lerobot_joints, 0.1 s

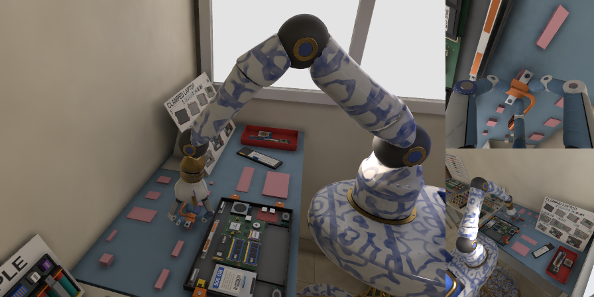R joints -17 43 -9 101 8 31 5, 555 85 822, 11 -1 -99, 99 -2 11, 33, tips 0 -25 132, 22 12 133, -21 11 133. Torso joints 527. Base. Camera 303 649 1401, 23 -84 -50, -97 -26 0
{"j1.pos": -17.0, "j2.pos": 42.9, "j3.pos": -8.6, "j4.pos": 101.0, "j5.pos": 8.3, "j6.pos": 30.7, "j7.pos": 5.2, "grip.pos": 23, "thumb_x.pos": 0.0, "thumb_y.pos": -24.9, "thumb_z.pos": 132.2, "index_x.pos": 21.6, "index_y.pos": 12.2, "index_z.pos": 132.6, "middle_x.pos": -20.7, "middle_y.pos": 10.7, "middle_z.pos": 132.9, "t1.pos": 527.4, "forward.pos": 0.0, "left.pos": 0.0, "turn_left.pos": 0.0}

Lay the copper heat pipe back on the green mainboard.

{"j1.pos": -17.1, "j2.pos": 42.4, "j3.pos": -8.7, "j4.pos": 101.4, "j5.pos": 8.2, "j6.pos": 30.8, "j7.pos": 5.3, "grip.pos": 12, "thumb_x.pos": 0.0, "thumb_y.pos": -20.2, "thumb_z.pos": 129.6, "index_x.pos": 13.3, "index_y.pos": 7.6, "index_z.pos": 127.5, "middle_x.pos": -10.5, "middle_y.pos": 6.4, "middle_z.pos": 127.1, "t1.pos": 527.4, "forward.pos": 0.0, "left.pos": -0.2, "turn_left.pos": 0.0}
